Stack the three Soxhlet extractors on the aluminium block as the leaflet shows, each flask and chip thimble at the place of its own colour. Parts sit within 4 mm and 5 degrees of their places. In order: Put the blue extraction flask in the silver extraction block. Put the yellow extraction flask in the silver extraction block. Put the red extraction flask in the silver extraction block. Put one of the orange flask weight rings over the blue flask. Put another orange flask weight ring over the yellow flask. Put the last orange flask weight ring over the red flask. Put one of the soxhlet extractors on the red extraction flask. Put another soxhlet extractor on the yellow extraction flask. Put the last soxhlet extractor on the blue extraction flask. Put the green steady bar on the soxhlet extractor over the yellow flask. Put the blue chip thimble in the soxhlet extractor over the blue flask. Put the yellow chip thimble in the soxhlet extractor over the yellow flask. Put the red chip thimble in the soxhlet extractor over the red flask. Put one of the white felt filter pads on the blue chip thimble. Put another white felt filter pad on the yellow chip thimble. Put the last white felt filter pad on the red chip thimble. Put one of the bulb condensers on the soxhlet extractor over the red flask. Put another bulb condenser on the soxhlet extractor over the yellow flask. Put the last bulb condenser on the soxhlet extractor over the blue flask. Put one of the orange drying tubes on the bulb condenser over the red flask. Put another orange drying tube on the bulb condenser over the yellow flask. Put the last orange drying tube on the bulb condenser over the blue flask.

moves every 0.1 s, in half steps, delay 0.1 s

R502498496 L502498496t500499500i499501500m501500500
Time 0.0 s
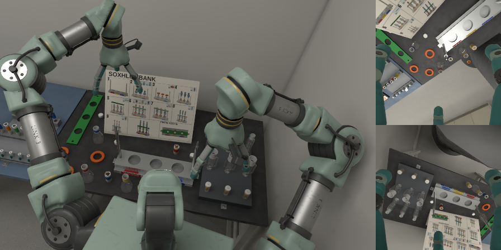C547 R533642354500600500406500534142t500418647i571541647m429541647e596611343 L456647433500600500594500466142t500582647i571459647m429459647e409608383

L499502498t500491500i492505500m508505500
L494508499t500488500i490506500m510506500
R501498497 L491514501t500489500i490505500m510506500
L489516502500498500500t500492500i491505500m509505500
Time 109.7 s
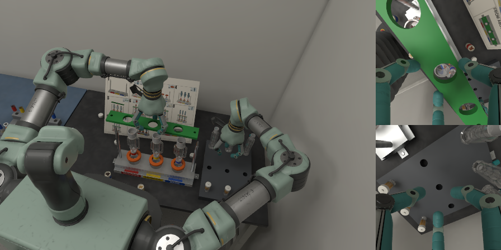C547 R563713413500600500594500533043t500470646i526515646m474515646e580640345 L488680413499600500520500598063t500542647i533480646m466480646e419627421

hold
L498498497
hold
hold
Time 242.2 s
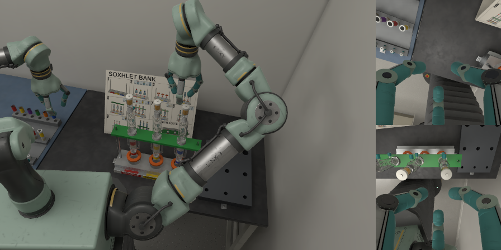C547 R508629402500600500576500435037t500474647i523513647m477513647e554603358 L395683435500600500577500563044t500530647i526485647m474485647e335625396

R429426427
R440444438
R456458452
R475476471
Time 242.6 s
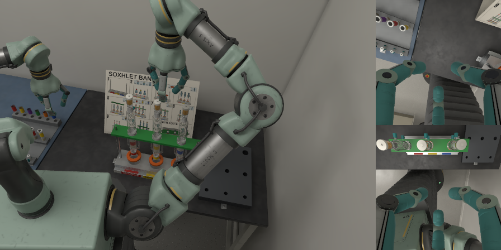C547 R496617391500600500576500435037t500474647i523513647m477513647e547593355 L395683435500600500577500563044t500530647i526485647m474485647e335625396

hold
hold
hold
hold
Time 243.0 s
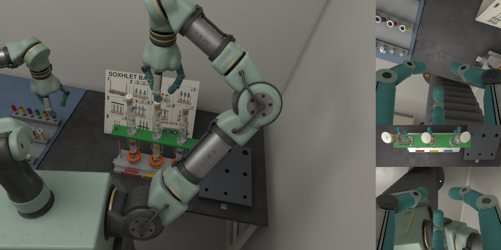C547 R494615388500600500576500435037t500474647i523513647m477513647e545591354 L395683435500600500577500563044t500530647i526485647m474485647e335625396

hold
hold
hold
hold
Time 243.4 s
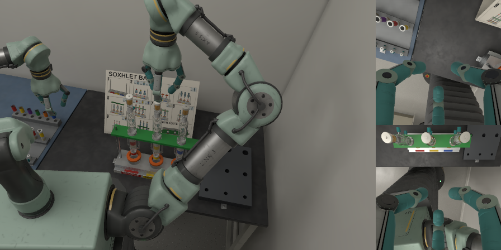C547 R494615388500600500576500435037t500474647i523513647m477513647e545591354 L395683435500600500577500563044t500530647i526485647m474485647e335625396

hold
hold
hold
hold
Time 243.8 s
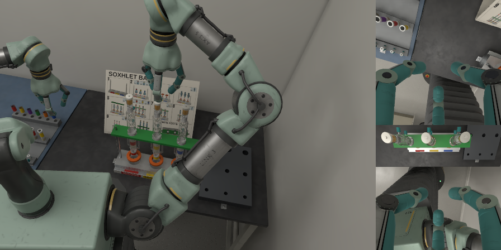C547 R494615388500600500576500435037t500474647i523513647m477513647e545591354 L395683435500600500577500563044t500530647i526485647m474485647e335625396

done
